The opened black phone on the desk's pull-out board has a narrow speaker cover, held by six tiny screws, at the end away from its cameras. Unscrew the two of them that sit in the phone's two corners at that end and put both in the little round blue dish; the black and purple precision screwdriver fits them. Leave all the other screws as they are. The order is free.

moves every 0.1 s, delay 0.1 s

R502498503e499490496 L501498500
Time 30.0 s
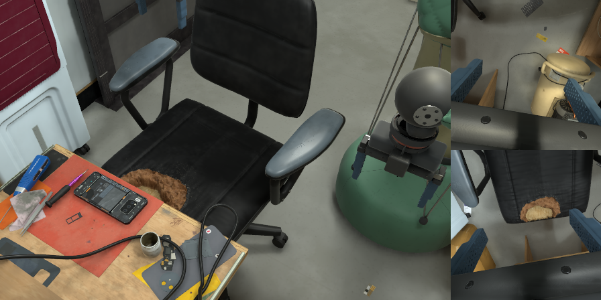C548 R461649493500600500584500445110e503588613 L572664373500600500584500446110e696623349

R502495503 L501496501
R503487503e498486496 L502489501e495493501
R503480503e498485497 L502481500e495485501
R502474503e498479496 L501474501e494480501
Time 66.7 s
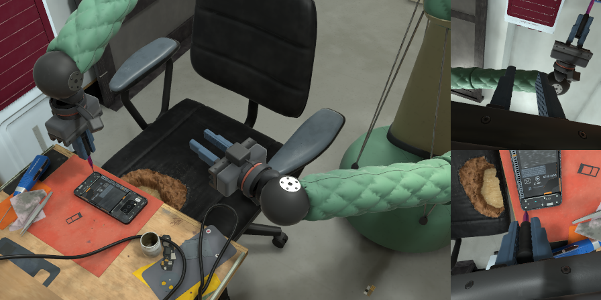C548 R422686417501600500443500418015e487591520 L485662404429500570430500429029e646674404

R501496500501556501500e503504482
R501498501500555501500e504505483 Le491493504
R501498501500555500500
R501498501500551500500e504507483
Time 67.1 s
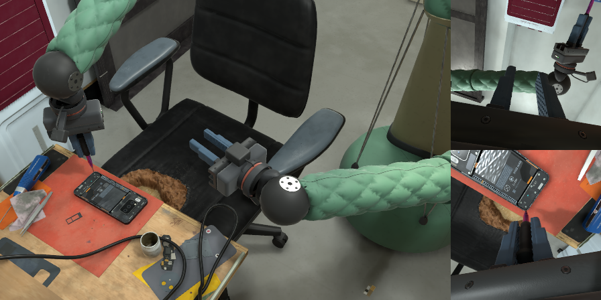C548 R421686417500600500400500496015e488588519 L485662404429500570430500429029e646673404

R501497501500533500500
hold
hold
hold
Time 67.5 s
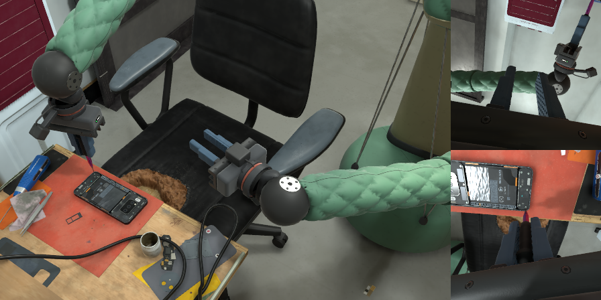C548 R421686417500600500403501525015e488588519 L485662404429500570430500429029e646674404

R502500501
R502502500
R501503500
R501503501500496501500
R502501501500478501500
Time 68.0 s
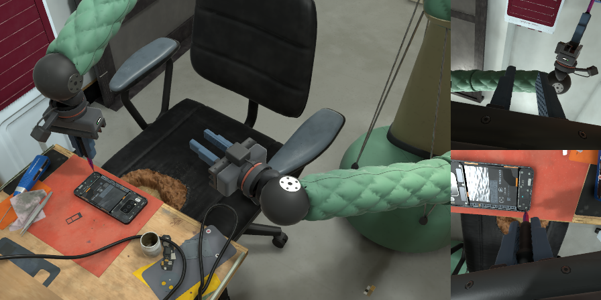C548 R421687417501600500403501525015e488589518 L485662404429500570430500429029e646674404

R502500501500457500500e503514487
R502500501500447500500
R502500501500444500500e502514487
R502500501500445500500
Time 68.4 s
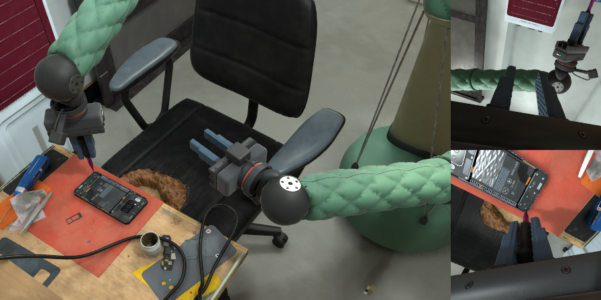C548 R422688417500600500407500464015e487590519 L485662404429500570430500429029e646674404

R502500501500444500500e502514486
R502500501500445500500
R502500501500444500500e503514489
R502500501500444500500
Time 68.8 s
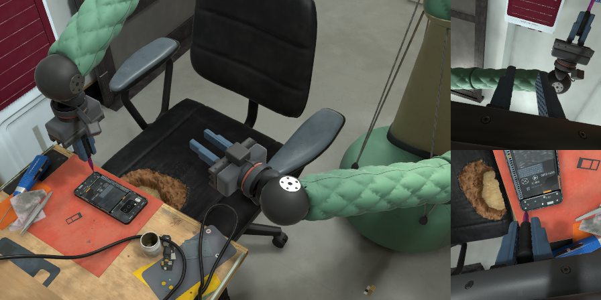C548 R422688417500600500453500412015e487592520 L485662404429500570430500429029e646674404

R502500502500445500500e502513488
R502500502500444500500
R501500502500444500500e503511489
R501500502500445500500
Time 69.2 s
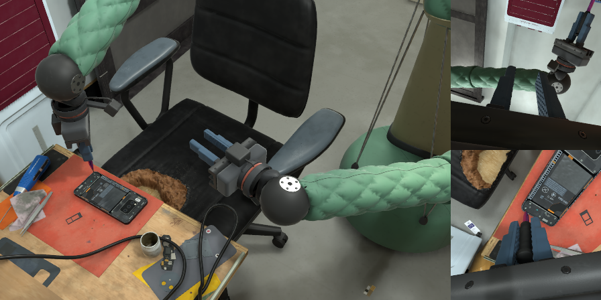C548 R422688417500600500532500405015e487593521 L485662404429500570430500429029e646674404

R501500501500444500500
R501500501500444500500e503512486
R501500501500444500500
R502500501500443501500e502512486
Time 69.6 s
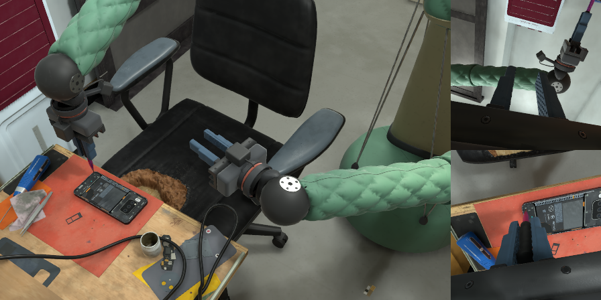C548 R422688417500600500590499457015e487595521 L485662404429500570430500429029e646674404

R501500501500444501500
R501500501500445500500e503510485
R501500501500445500500
R501500501500444500500
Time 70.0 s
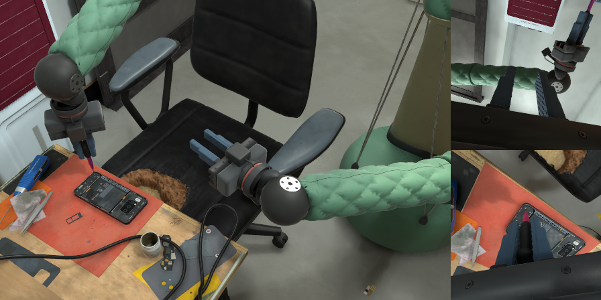C548 R421688417500600500589500545015e487596522 L485662404429500570430500429029e646674404

R501500501500443500500e503512485
R501500501500444501500
R502500501500444501500e503510487
R501500501500445500500
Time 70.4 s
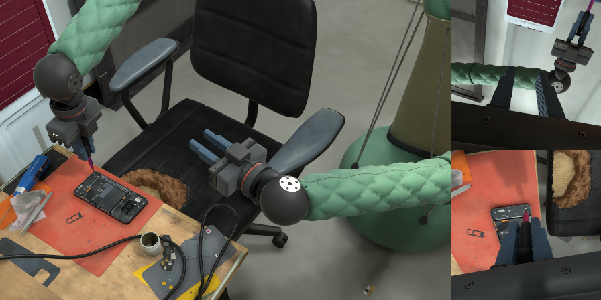C548 R421688417500600500527500596015e487597522 L485662404429500570430500429029e646674404

R501500500500445500500e504509485
R502500500500444500500
R502499500500448501500
R502496501500467500500
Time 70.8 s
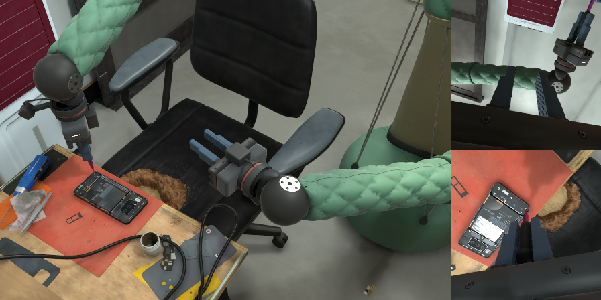C548 R421688417500600500458500591015e487598522 L485662404429500570430500429029e646674404

R501492501500492500500
R501491501500520500500e503503487
R502493501500542500500e503500485
R502497501500552500500e503504484
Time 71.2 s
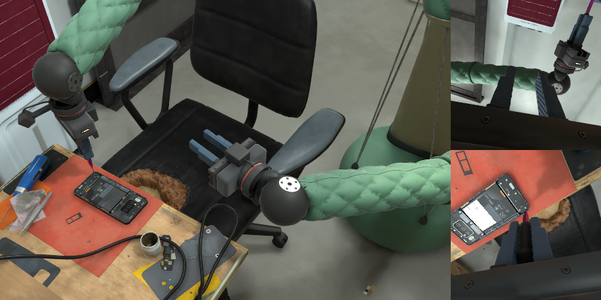C548 R421686417500600500451500587015e487597523 L485662404429500570430500429029e646674404

R502497501500555500500
R502498501500555500500e503505485
R501498501500555500500
R502497500500556500500
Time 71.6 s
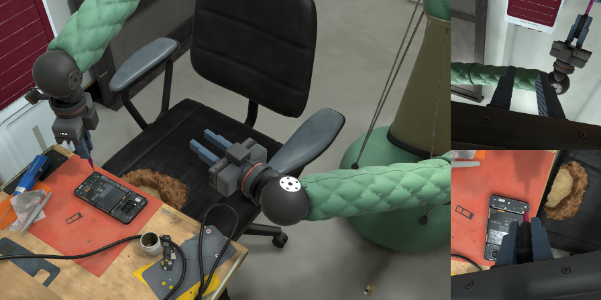C548 R421686417500600500529500596015e487596522 L485662404429500570430500429029e646673404

R502498501500556500500e503505485
R502497501501556500500
R502496500501555500500
R502498501500555500500e503507486
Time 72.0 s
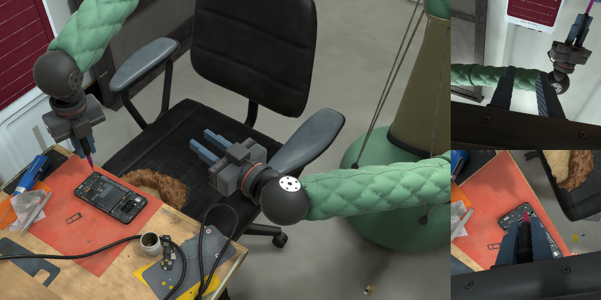C548 R421686417500600500590500543015e487595522 L485662404429500570430500429029e646673404

R502498501500554500500
R502497501500556500500e503504485
R503498500500555500500
R502497500500554500500e503504483
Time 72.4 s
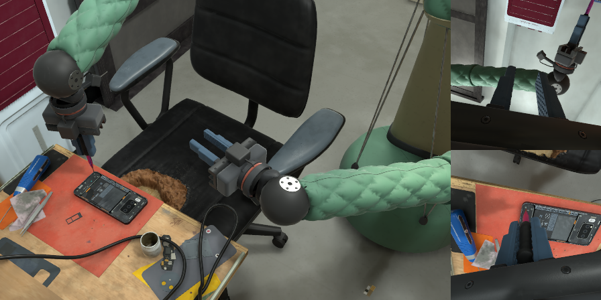C548 R422686417500600500597500474015e487594522 L485662404429500570430500429029e646674404

R501497500500555500500
R501497500500555500500e503506483
R502499500500555500500
R502497499500555500500e503505482
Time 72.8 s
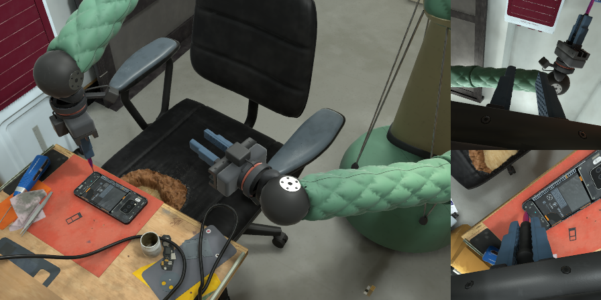C548 R422686417500600500548500412015e487593521 L485662404429500570430500429029e646674404

R502497500500555500500
R501497501500555500500e503503483
R501498502500555500500
R501496500500556500500
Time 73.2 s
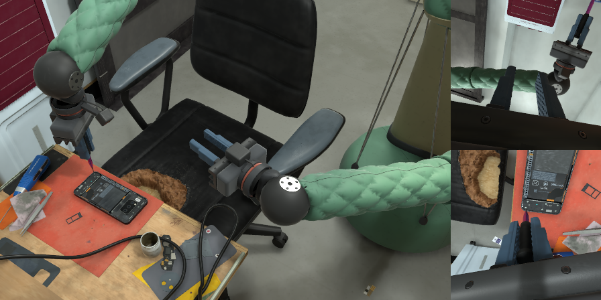C548 R422686417500600500470500405015e487591520 L485662404429500570430500429029e646674404

R501497500501556500500e503506482
R501498501501556500500
R501497500500555501500e504504483 Le491494503
R501498501500555501500
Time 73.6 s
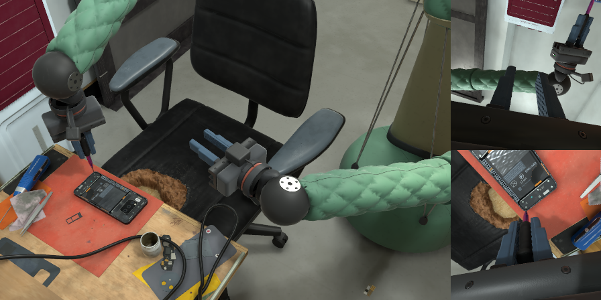C548 R422686417500600500410501457015e487590519 L485662404429500570430500429029e646674404

R501497500500551500500e504505483 Le490494503
R501497501500532500500
R501497501500512500500
hold
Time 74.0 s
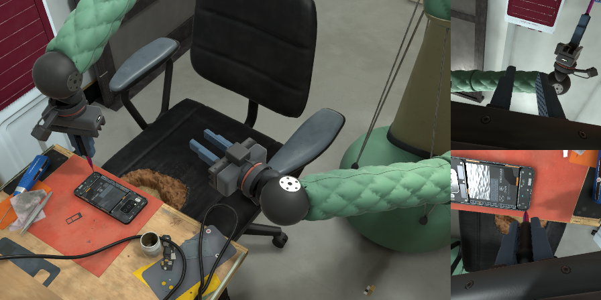C548 R421686417500600500403500524015e488588519 L485662404429500570430500429029e646674404

hold
R502499500
R502501500
R502502501
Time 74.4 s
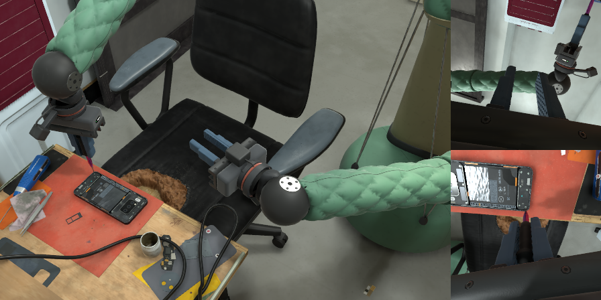C548 R421686417500600500403500525015e488588518 L485662404429500570430500429029e646674404

R501502501500496501500
R501501501500477501500
R502500500500457500500e503514486
R502500500500448500500
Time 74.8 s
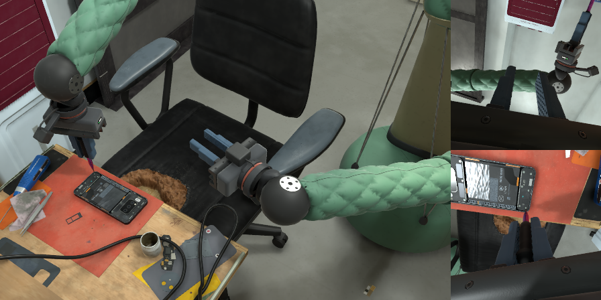C548 R421688417500600500401500511015e488589518 L485662404429500570430500429029e646674404

R502500500500444500500e503514488
R502500501499445500500
R502500501499444500500e502514490
R502500501500444500500
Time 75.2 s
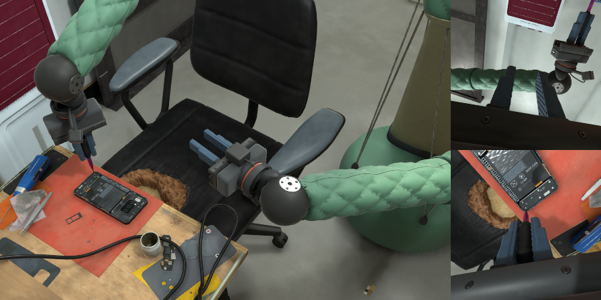C548 R422688417500600500422500438015e487591519 L485662404429500570430500429029e646674404

R502500501500444500500e502513486
R502500501500444499500
R502500502500443499500e503514489
R502500502500443500500
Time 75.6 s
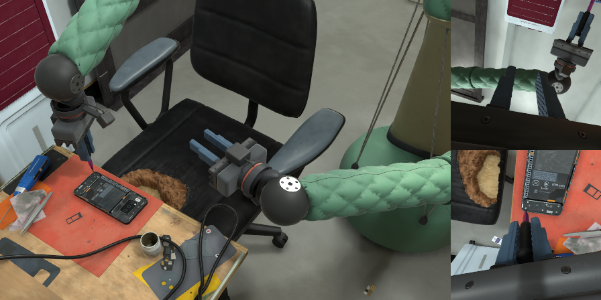C548 R422688417500600500491500400015e487593520 L485662404429500570430500429029e646674404

R502500502500444500500e503512489
R502500502500444500500
R501500501500443500500e503511486
R501500501500445500500
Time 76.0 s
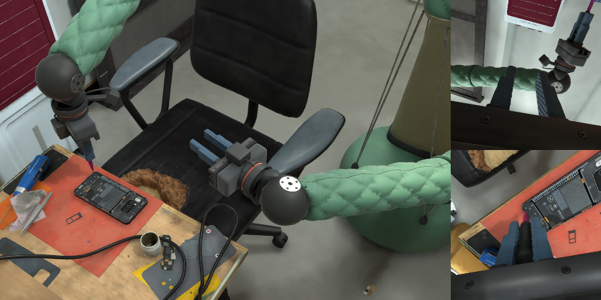C548 R422688417500600500567500426015e487594521 L485662404429500570430500429029e646674404

R501500501501445500500
R501500501500445500500e503511485
R501500501500444500500
R502500501500444501500
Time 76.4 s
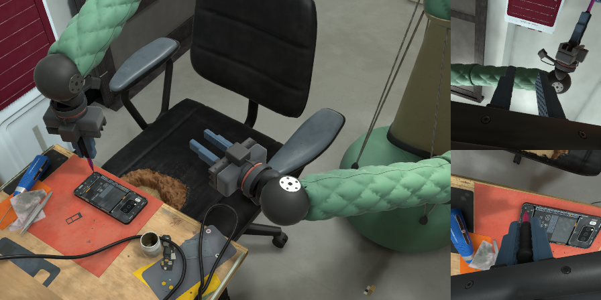C548 R421688417500600500600500497015e487595521 L485662404429500570430500429029e646674404

R501500501500443501500e503510487
R501500502500444500500
R501500501500445500500
R501500501500444500500e503511485
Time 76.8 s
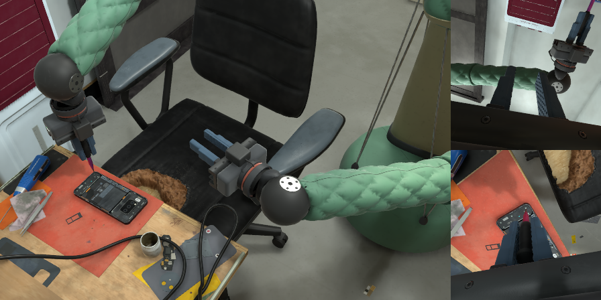C548 R421688417500600500564500577015e487597522 L485662404429500570430500429029e646674404

R501500501500444500500
R501500501500444501500
R501500501500444501500e503510486
R501500501500444500500
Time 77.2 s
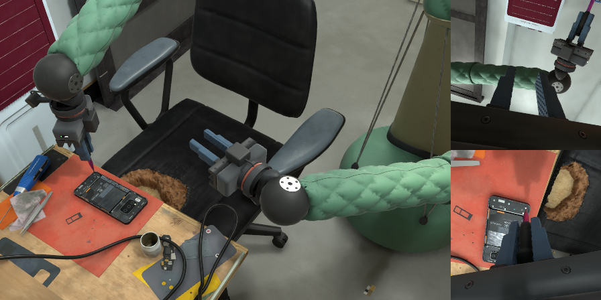C548 R421688417500600500498500600015e487598522 L485662404429500570430500429029e646674404

R501499500500449500500
R502496500500468501500
R502492501500491501500e502502487
R502492501500520500500e503502487
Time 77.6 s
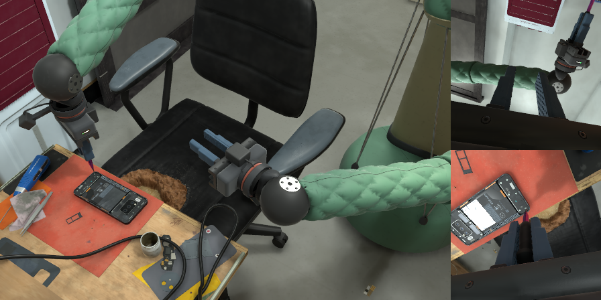C548 R421687417500600500434500575015e487598522 L485662404429500570430500429029e646674404

R502493501500543500500e503505486
R502497501500553500500e503506485
R501498501500554500500
R501498501500555500500e503505484
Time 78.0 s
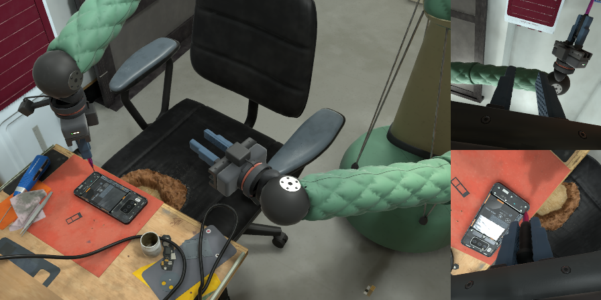C548 R421686417500600500480500598015e487597523 L485662404429500570430500429029e646674404

R502498501500555500500
R502497501500555500500e503503485
R502497501500555500500
R502496500500554500500
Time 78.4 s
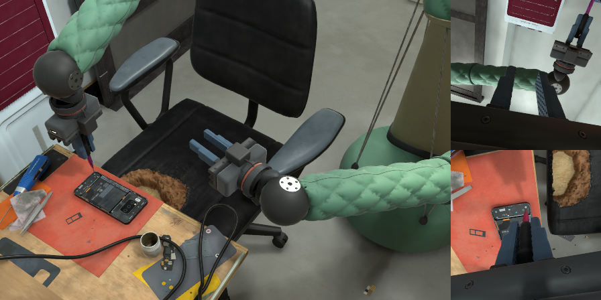C548 R421686417500600500565500576015e487595523 L485662404429500570430500429029e646674404

R502498501501556500500e504506484
R502498501501555500500
R502497500500555500500e503504483
R502498501500556500500
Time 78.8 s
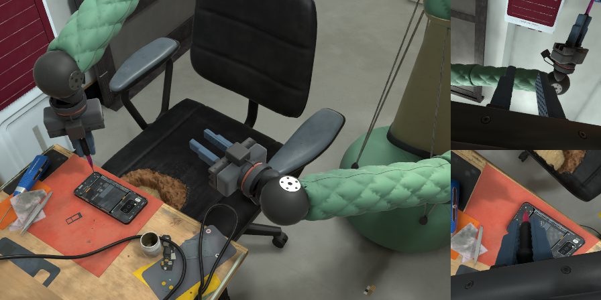C548 R421686417500600500599500516015e487595522 L485662404429500570430500429029e646673404

R502497500500554500500e503505483
R502497500500555500500
R502497500500555500500e503505483
R502498500500555500500
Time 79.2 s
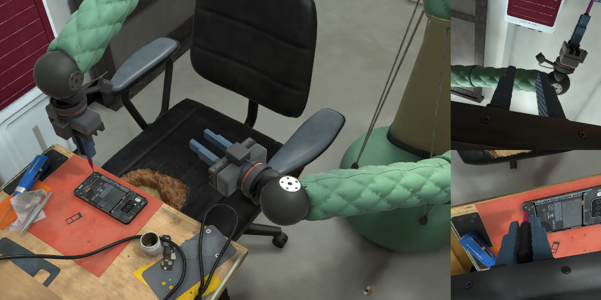C548 R422686417500600500579500439015e487593522 L485662404429500570430500429029e646673404

R501497500500556500500e503506483
R501497500500555500500
R502497500500555501500e503504484
R502498501500556501500
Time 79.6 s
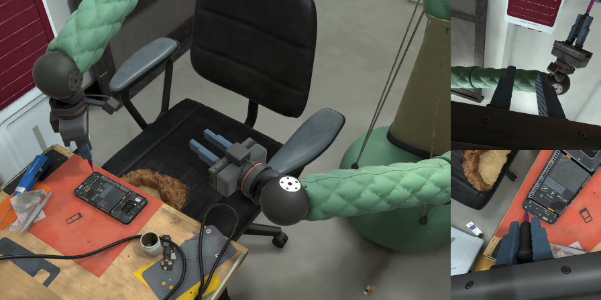C548 R422686417500600500510500401015e487592521 L485662404429500570430500429029e646674404

R501497501500554500500e503505483
R501498501500556500500
R501497500500556500500e503505483
R501497501500555500500
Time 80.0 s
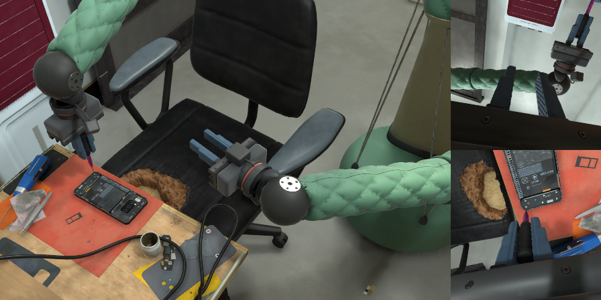C548 R422686417500600500434500425015e487591520 L485662404429500570430500429029e646674404

R501497500500555500500e503505483
R501498501500555500500
R501497501500552500500e504505483 Le491494504
R501498501500532500500
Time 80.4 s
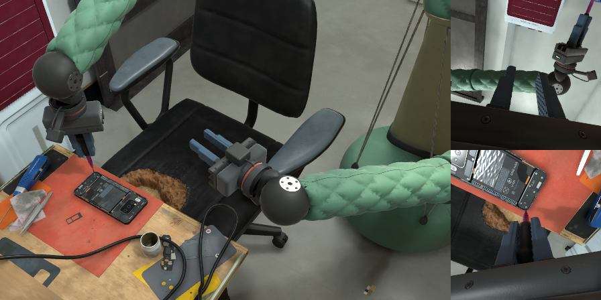C548 R421686417500600500400500506015e487589519 L485662404429500570430500429029e646673404

R501497500500512501500
hold
hold
R502499501
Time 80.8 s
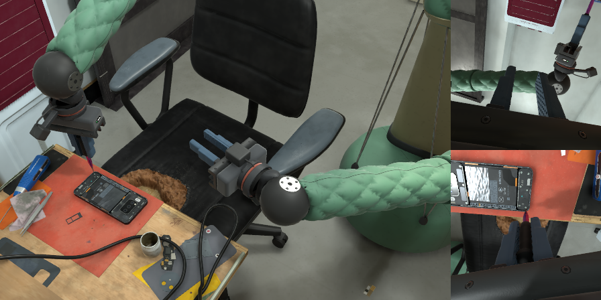C548 R421686417500600500403500525015e488588519 L485662404429500570430500429029e646673404

R502501501
R501502501
R501502500500497500500
R502501500500478500500
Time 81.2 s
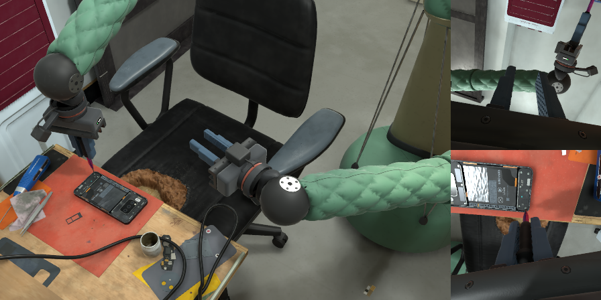C548 R421687417500600500403500524015e488589519 L485662404429500570430500429029e646673404

R502500500500457500500e503514486
R502500501500447500500
R503500501500445500500e502513487
R503500501500444500500
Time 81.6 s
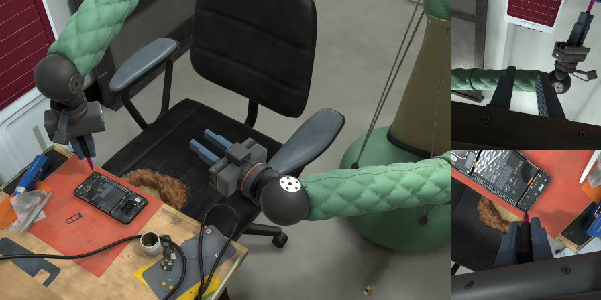C548 R421687417500600500411500455015e487590519 L485662404429500570430500429029e646674404

R502500501500444500500
R502500501500443499500e503516487
R502500502500445499500
R502500502500445500500e503512489
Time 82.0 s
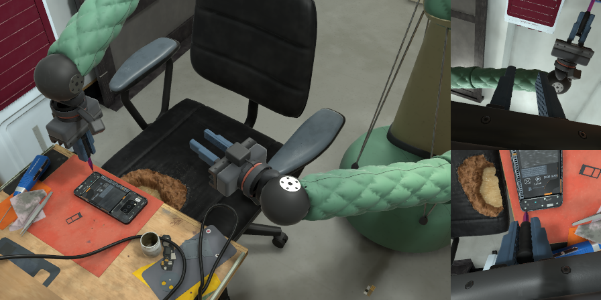C548 R422687417500600500462500408015e487592520 L485662404429500570430500429029e646674404

R502500502500444500500
R502500502500443500500e503511488
R502500502500444500500
R502500502500445500500
